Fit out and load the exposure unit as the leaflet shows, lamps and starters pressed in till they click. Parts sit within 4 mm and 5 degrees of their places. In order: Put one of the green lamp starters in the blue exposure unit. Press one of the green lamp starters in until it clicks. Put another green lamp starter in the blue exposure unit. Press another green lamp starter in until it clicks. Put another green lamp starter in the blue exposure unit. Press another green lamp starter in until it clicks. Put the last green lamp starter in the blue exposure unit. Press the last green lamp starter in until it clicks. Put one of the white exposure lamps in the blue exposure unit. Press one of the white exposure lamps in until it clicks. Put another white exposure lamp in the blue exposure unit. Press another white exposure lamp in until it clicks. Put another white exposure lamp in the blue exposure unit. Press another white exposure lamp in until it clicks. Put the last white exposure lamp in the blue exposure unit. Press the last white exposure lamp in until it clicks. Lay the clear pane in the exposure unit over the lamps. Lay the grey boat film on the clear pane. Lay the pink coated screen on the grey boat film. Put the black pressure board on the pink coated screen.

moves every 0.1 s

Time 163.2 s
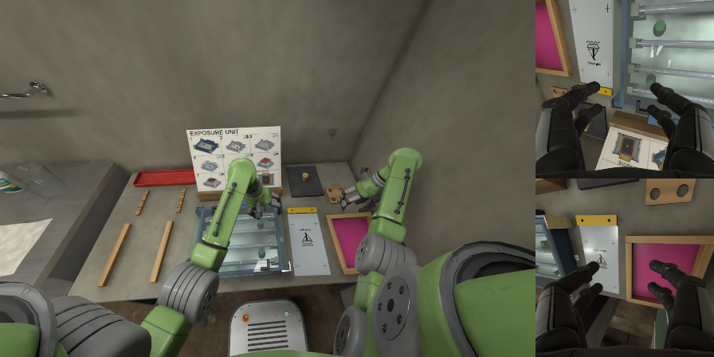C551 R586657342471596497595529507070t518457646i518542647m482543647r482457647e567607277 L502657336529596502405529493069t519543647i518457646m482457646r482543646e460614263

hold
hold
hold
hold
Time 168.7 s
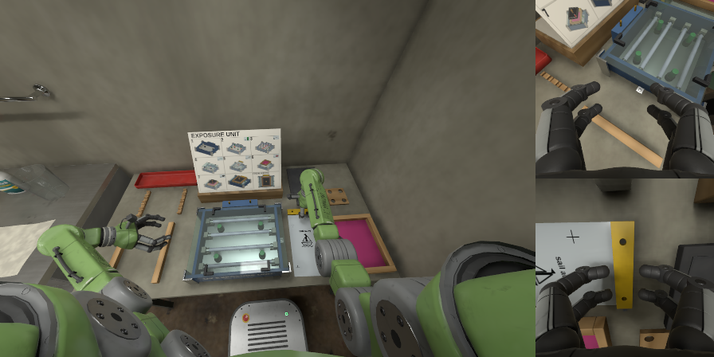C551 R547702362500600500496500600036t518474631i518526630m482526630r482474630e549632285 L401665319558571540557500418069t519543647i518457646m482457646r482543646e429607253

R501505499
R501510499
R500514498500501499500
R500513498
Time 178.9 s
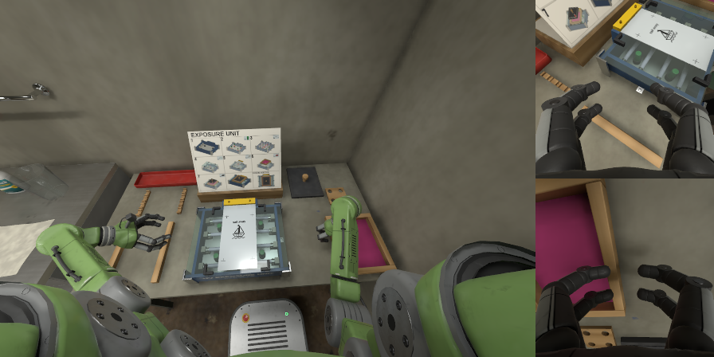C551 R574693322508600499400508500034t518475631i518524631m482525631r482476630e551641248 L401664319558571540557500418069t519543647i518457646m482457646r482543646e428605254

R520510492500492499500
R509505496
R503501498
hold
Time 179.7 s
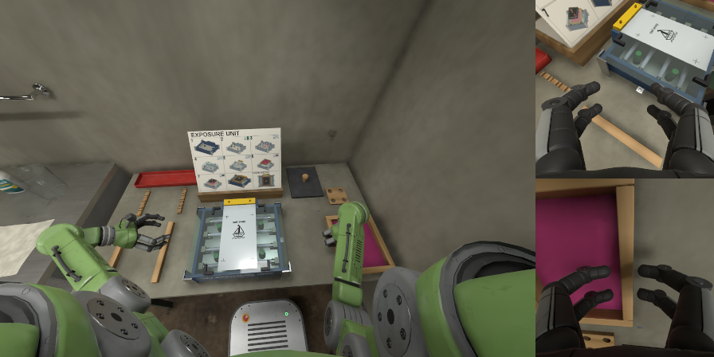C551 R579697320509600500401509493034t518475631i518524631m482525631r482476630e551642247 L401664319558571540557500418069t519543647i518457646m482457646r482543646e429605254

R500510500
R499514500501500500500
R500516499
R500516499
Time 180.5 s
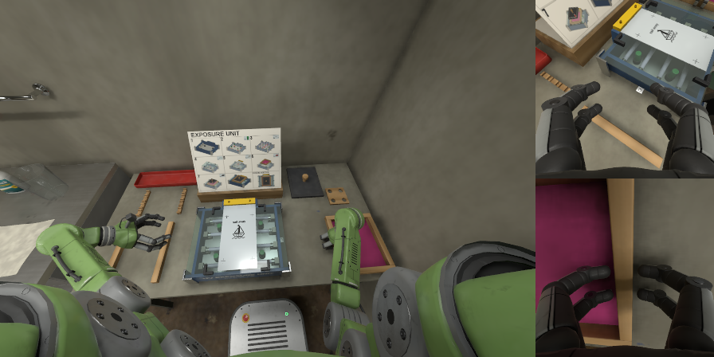C551 R579706320509600500401509492034t518475631i518524631m482525631r482476630e550643246 L401664319558571540557500418069t519543647i518457646m482457646r482543646e428605254

hold
Rt500505500i500495500m500495500r500504501
hold
Ri500495500m500495500r500505500
Rt500503500i500495500m500495500r500505500
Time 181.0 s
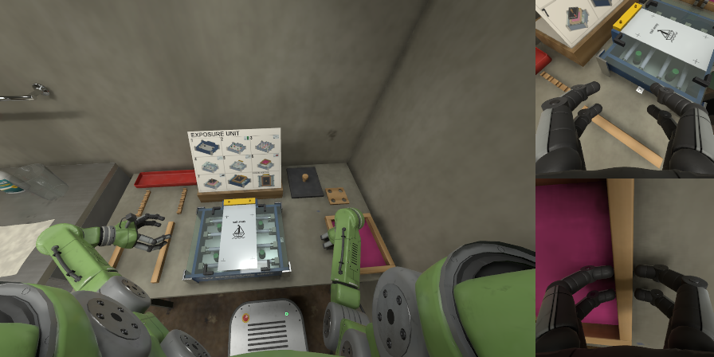C551 R579706320509600501401509492025t518480631i518520631m482520631r482480631e550643246 L401664319558571540557500418069t519543647i518457646m482457646r482543646e428605254

Ri500495500m500495500r500505500
Rt500503500i500495500m500495500r500505500
Rt500503500i500500499m500499500r500500499
Rt500504499i500500499r500500499
Rt500508494i500485491m500485491r500516491
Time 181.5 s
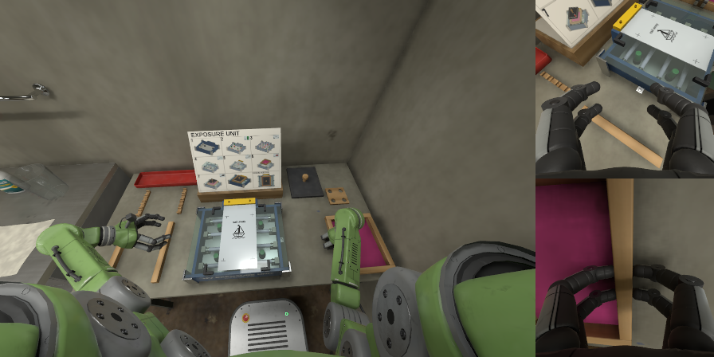C551 R579706320509600501401509492019t518483631i518517631m482517631r482482631e550643246 L401664319558571540557500418069t519543647i518457646m482457646r482543646e429605254

Rt500517488i500471480m500471479r500529480
Rt500523482i500464469m500464468r500535470
Ri500465470m500465469r500535471
Ri500465471m500465470
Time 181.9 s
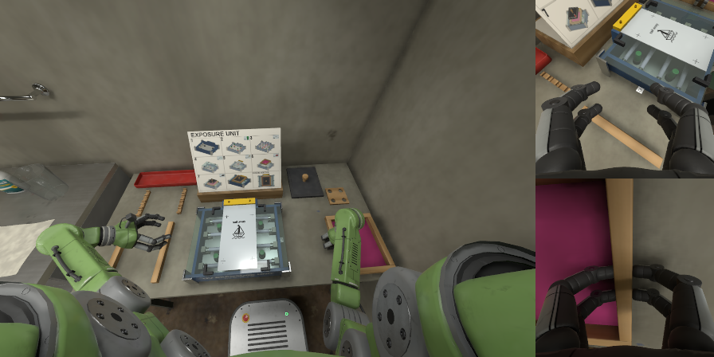C551 R579706320508600500401508492016t518484630i518516630m482516630r482484630e550643246 L401664319558571540557500418069t519543647i518457646m482457646r482543646e428605254

hold
Rm500465469
hold
hold
R500497499
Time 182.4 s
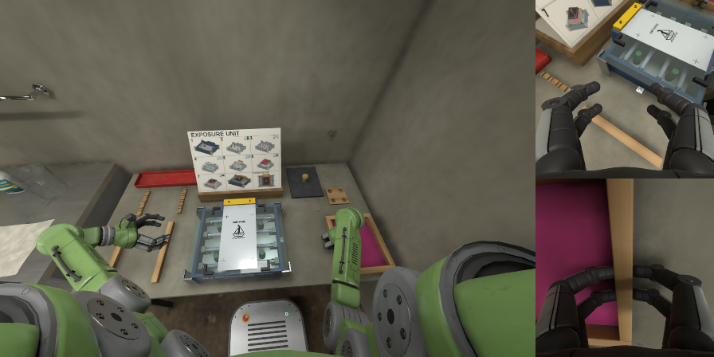C551 R579706320508600500401508492016t518484630i518516630m482516630r482484630e550643246 L401664319558571540557500418069t519543647i518457646m482457646r482543646e428605254

R500494499
R499487499
R495481499
R485474500
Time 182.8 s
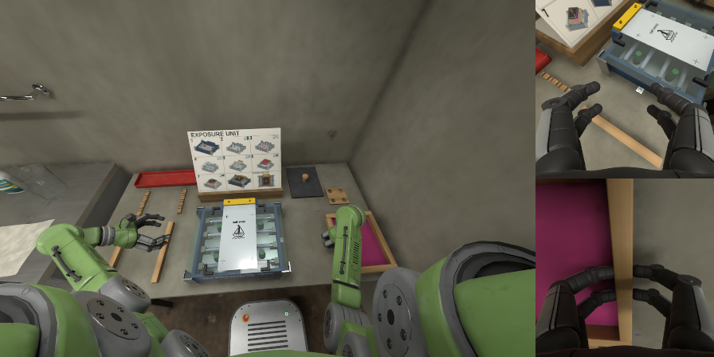C551 R577700320508600501401508493016t518484630i518516630m482516630r482484630e550643246 L401664319558571540557500418069t519543647i518457646m482457646r482543646e428605253

R474470499
R463470499
R455472499
R451475500
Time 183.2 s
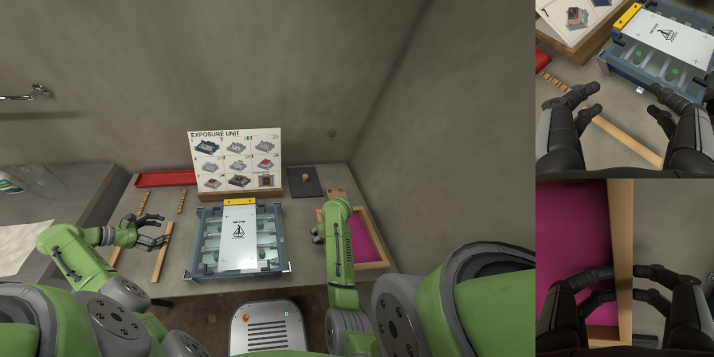C551 R561688320509600501401509493016t518484630i518516630m482516630r482484630e550640244 L401664319558571540557500418069t519543647i518457646m482457646r482543646e428605254

R450477500
R449478499e501493506
R449479499e499493510
R449480500
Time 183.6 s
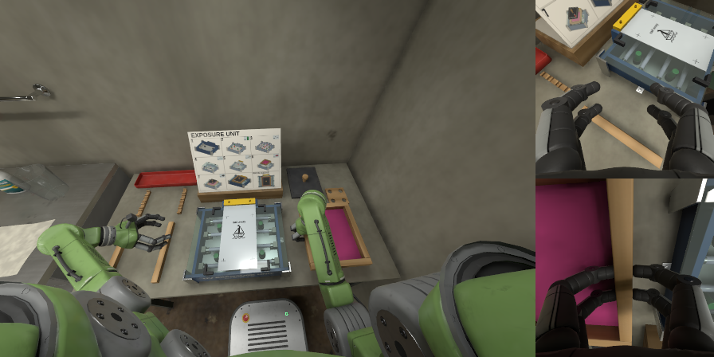C551 R539680320509600501401509493016t518485630i518516630m482516630r482484630e551637246 L401665319558571540557500418069t519543647i518457646m482457646r482543646e428606254

R448482499
R447485498
R447488499
R446492499
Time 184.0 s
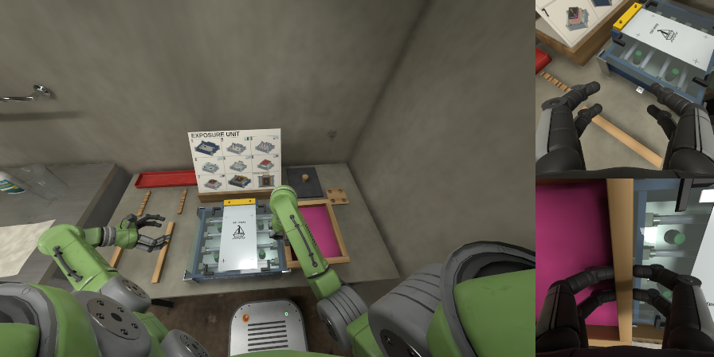C551 R517675320509600501401509493016t518484630i518516630m482516630r482484630e547632253 L401665319558571540557500418069t519543647i518457646m482457646r482543646e429606254

R446496499
R446498499
R445499499i500465469m500465468r500535472
R445499499
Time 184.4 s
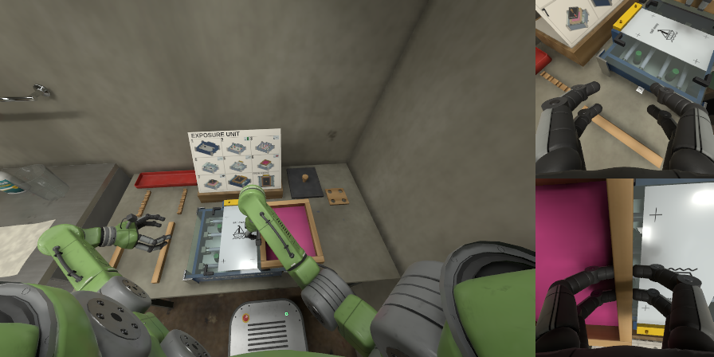C551 R494675320509600500401509493016t518484630i518516630m482516630r482484630e539629261 L401665319558571540557500418069t519543647i518457646m482457646r482543646e429606254

R445500499
R445500499
R445499499
R446499499
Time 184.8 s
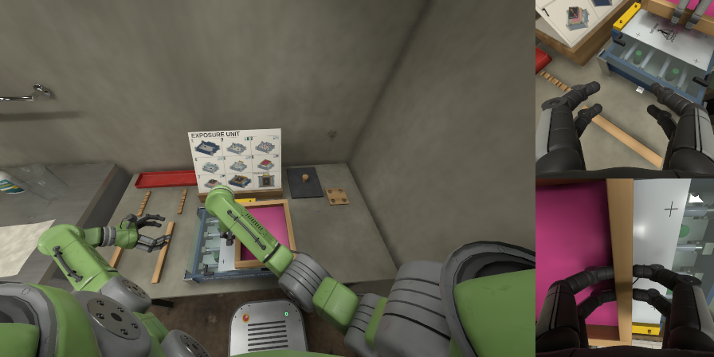C551 R471675320509600500401509492016t518484630i518516630m482516630r482484630e525625269 L401665319558571540557500418069t519543647i518457646m482457646r482543646e429606253

R446500499
R449503499
R455505499
R467505499
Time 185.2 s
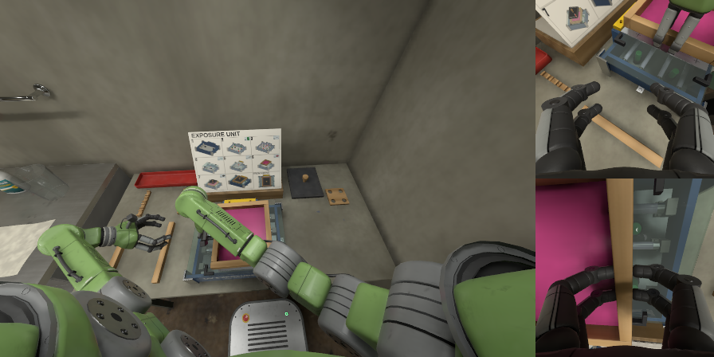C551 R450677320509600500401509492016t518484630i518516630m482516630r482484630e510619275 L402665319558571540557500418069t519543647i518457646m482457646r482543646e429606253

R480503499
R492501499
hold
hold
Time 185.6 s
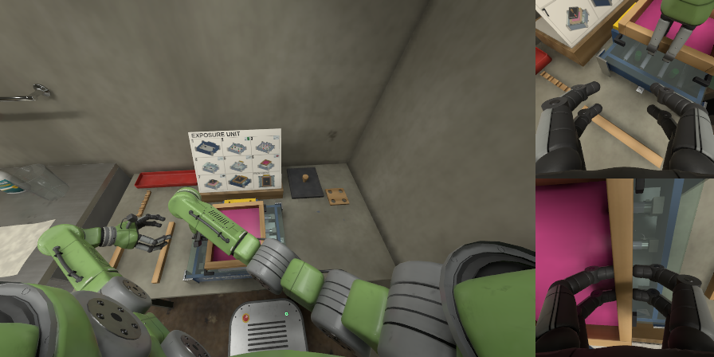C551 R447678320509600500401509492016t518484630i518516630m482516630r482484630e506617277 L402665319558571540557500418069t519543647i518457646m482457646r482543646e429606253

hold
hold
R501500499500501499500
R501502499
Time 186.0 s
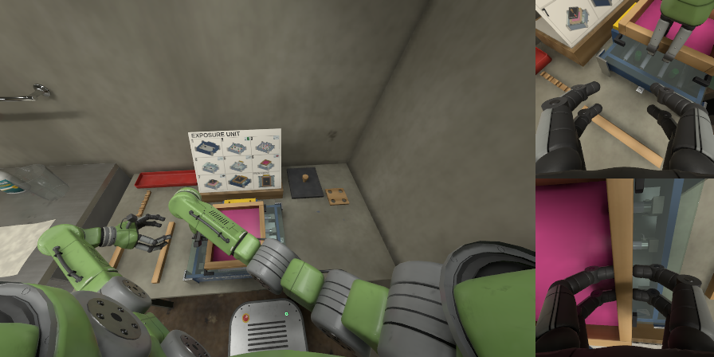C551 R446678320508600500401508493016t518484630i518516630m482516630r482484630e506617277 L402665319558571540557500418069t519543647i518457646m482457646r482543646e429606253

R502504499
R502506499
R501507499
R501507499
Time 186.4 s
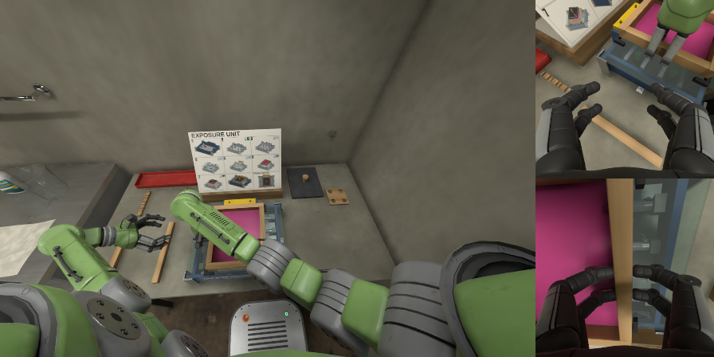C551 R447682320509600500401509493016t518484630i518516630m482516630r482484630e506618277 L401665319558571540557500418069t519543647i518457646m482457646r482543646e429606253

R501507499
R501506499
R501504499
R501502499
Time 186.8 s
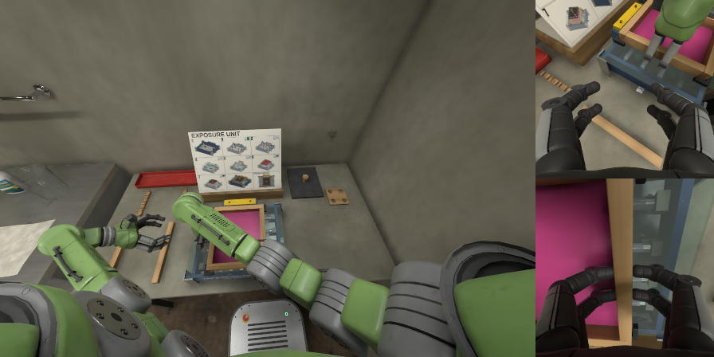C551 R447685320509600500401509493016t518484630i518516630m482516630r482484630e506619277 L402665319558571540557500418069t519543647i518457646m482457646r482543646e429606253

R501500499
hold
hold
R502498499500500500500t500517487i500471478m500470477r500528481
Rt500506496i500488494m500488494r500511495
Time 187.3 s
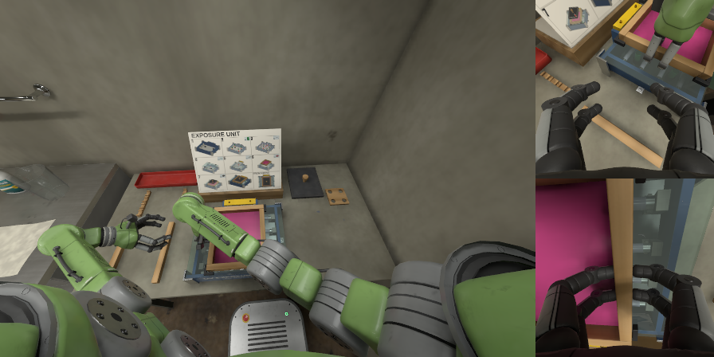C551 R447685320508600500401508493016t518484630i518516630m482516630r482484630e506619277 L402665319558571540557500418069t519543647i518457646m482457646r482543646e429606253

R501498499t500499500i500500501m500500501r500501500
Rt500499500i500501500m500501500r500499500
Rt500498500i500502500m500502500r500499500
Rt500498499i500502499m500502499r500498499
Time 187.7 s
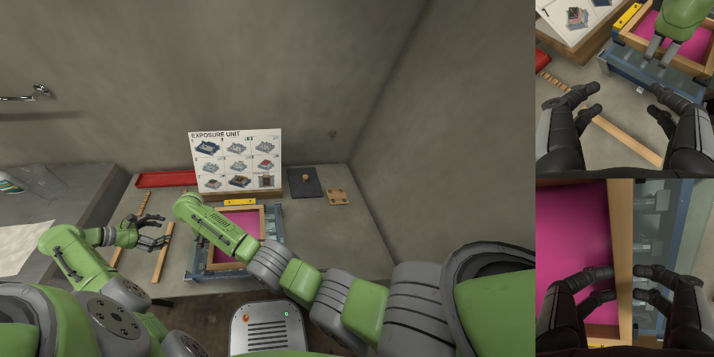C551 R446685320508600500401508493020t518482631i518518631m482518631r482482631e506619277 L401665319558571540557500418069t519543647i518457646m482457646r482543646e429606253

Rt500495499i500505499m500505499r500495499
Rt500493500i500508500m500507500r500492500
R502496499i500506500m500506500r500494500
R502492499500501500500t500497501
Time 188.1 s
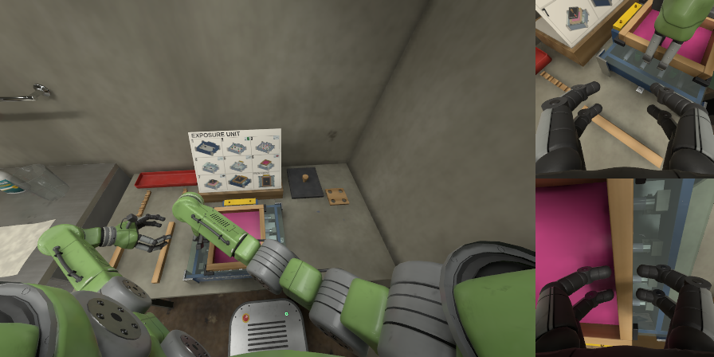C551 R447684320509600500401509493033t518475630i518524631m482524631r482476630e506619277 L402665319558571540557500418069t519543647i518457646m482457646r482543646e429606253

R504486500499502501500r500499500
R508480502498504501500i500501500m500501500r500499500e504497503
R518477508497511501500t500497500i500504500m500504500r500496500e510498506
R530477513495518501500e506499504 Le500504500
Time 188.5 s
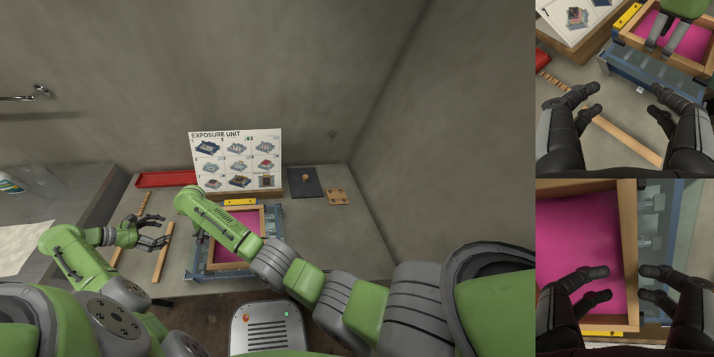C551 R450677322507600497400507501036t518474631i518526630m482526631r482474630e508618278 L402666319558570540557500418069t519543647i518457646m482457646r482543646e429606254

R540483518493523502500t500497500
R547491522492527503500
R551495523491530504500
R551498522491531504500
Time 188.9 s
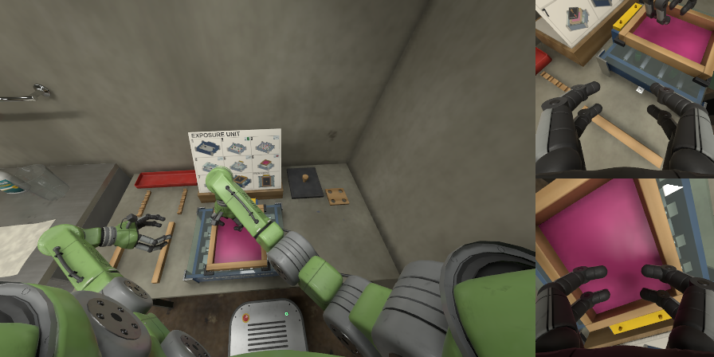C551 R468672330499599485408505538042t518471631i518529631m482529631r482471630e520618282 L401665319558571540557500418069t519543647i518457646m482457646r482543646e429607253

R551499522492531504500
R551499522493530504500
R552500522494530506500
R551502522494530507500
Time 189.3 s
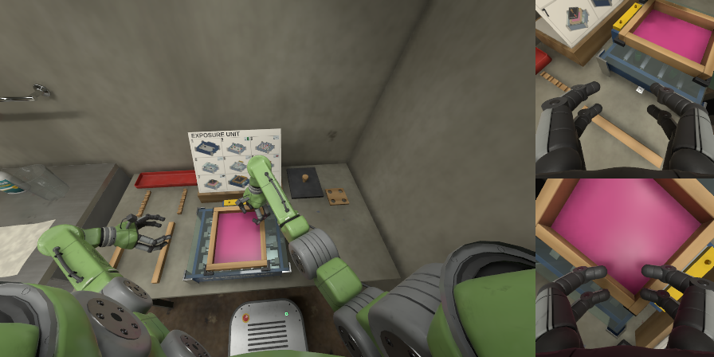C551 R489672340482596478433505574042t518471631i518529631m482529631r482471630e533618284 L401665319558570540557500418069t519543647i518457646m482457646r482543646e429607253

R551503522495530507500
R550504523497530508500
R547506525498530508500
R543507529499530508500
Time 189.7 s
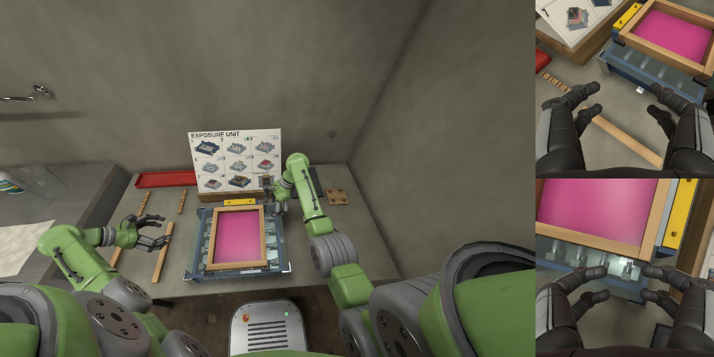C551 R509674350462591485472504596042t518471631i518529631m482529631r482471630e545619284 L401665319558571540557500418069t519543647i518457646m482457646r482543646e429607253

R539507533500530509500
R536507537502530509500
R533506541503530508500
R531507542503530508500
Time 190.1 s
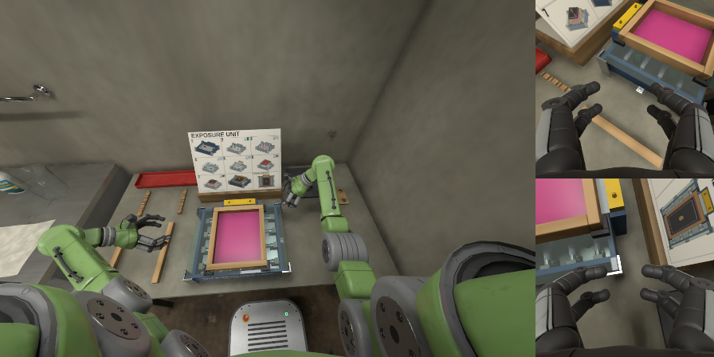C551 R524677367448585505515503599042t518471631i518529631m482529631r482471630e553622286 L401665319558571540557500418069t519543647i518457646m482457646r482543646e429607253

R530507542504530508500
R530507542505531507500
R529506542506531506500
R529506542508531506500
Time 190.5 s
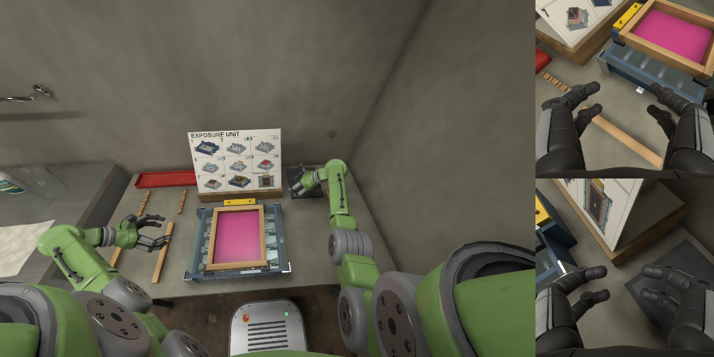C551 R537680386447578533556503583042t518471631i518529630m482529631r482471630e557623289 L401665319558571540557500418069t519543647i518457646m482457646r482543646e429607253

R528507542508530505500
R527507542508530505500
R525508540508529504500
R523510536508527504500
